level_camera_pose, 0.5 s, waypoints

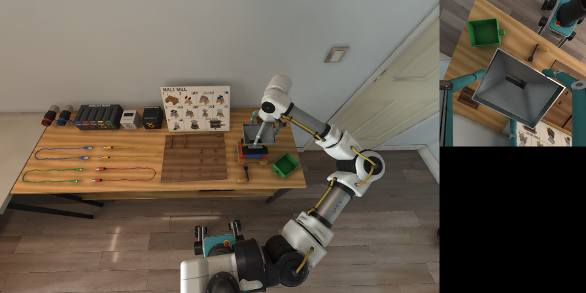R 206 714 453, 0 100 -1, -100 0 -2, 134, tips 0 -71 201, 64 38 200, -63 38 200. Base. Camera 978, 0 88 47, 100 0 0
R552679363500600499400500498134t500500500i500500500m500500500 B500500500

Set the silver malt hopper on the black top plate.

R552682363500600499400500498118t500505500i477494501m522494501
